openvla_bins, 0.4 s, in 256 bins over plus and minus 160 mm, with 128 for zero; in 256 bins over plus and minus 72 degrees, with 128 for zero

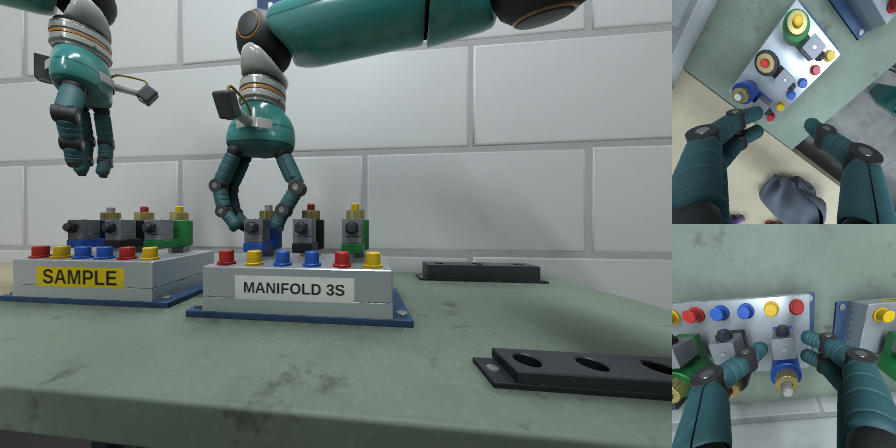R -103 -6 298, -3 100 -1, -99 -3 13, 36, tips 0 -27 145, 12 26 147, -12 26 146. L -357 -89 318, 0 100 1, 55 1 -83, 45, tips 0 31 145, 12 -31 147, -12 -31 146. Base. Head 6 0. Camera 105, 0 -100 0

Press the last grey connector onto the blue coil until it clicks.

142 79 118 128 128 128 74 128 128 128 128 128 128 128 128 128 128 128 128 128 128 128 92 128 128 128 128 128 128 128 128 128 128 128 128 128 128
